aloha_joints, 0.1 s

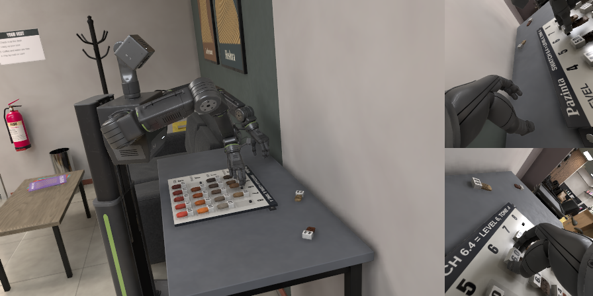R joints 110 -9 -132 95 101 -81 166, 438 -14 32, 0 0 -100, 29 -96 0, 22, tips 13 21 104, 19 56 105, 6 56 105, -9 36 47, -18 35 43. L joints 101 64 -121 109 88 -31 -1, 505 229 51, 0 0 -100, -71 71 0, 52, tips 13 -7 105, 20 -71 105, 6 -71 105, -9 -34 55, -18 -32 50. Torso joints 734. Base. Camera 604 -1287 602, -16 94 -31, 98 14 -11
[1.765, 1.109, -2.117, 1.902, 1.539, -0.544, -0.013, 0.64, 0.013, -0.007, 0.105, 0.020, -0.071, 0.105, 0.006, -0.071, 0.105, -0.009, -0.034, 0.055, -0.018, -0.032, 0.050, 1.922, -0.160, -2.312, 1.665, 1.760, -1.410, 2.894, 0.27, 0.013, 0.021, 0.104, 0.019, 0.056, 0.105, 0.006, 0.056, 0.105, -0.009, 0.036, 0.047, -0.018, 0.035, 0.043, 0.734, 0.000, 0.000, 0.000]

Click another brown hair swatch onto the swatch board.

[1.765, 1.109, -2.117, 1.902, 1.539, -0.544, -0.013, 0.64, 0.013, -0.006, 0.105, 0.020, -0.071, 0.105, 0.006, -0.071, 0.105, -0.009, -0.034, 0.055, -0.018, -0.032, 0.050, 1.909, -0.163, -2.319, 1.659, 1.754, -1.404, 2.898, 0.09, 0.017, 0.051, 0.092, 0.017, 0.040, 0.099, 0.005, 0.042, 0.099, -0.009, 0.035, 0.047, -0.018, 0.035, 0.042, 0.734, 0.000, 0.000, 0.000]
